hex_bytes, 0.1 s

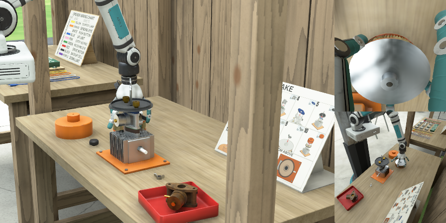R -143 596 1933, 0 100 1, 93 0 -36, 120, tips 0 -71 147, 102 -33 138, 39 53 147, -40 54 147, -103 -33 138. Base. Camera 1395, 0 28 96, 100 0 0

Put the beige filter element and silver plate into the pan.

7DB8146DB80080080055A8008008007E1808811800800800800800800817808813800800800
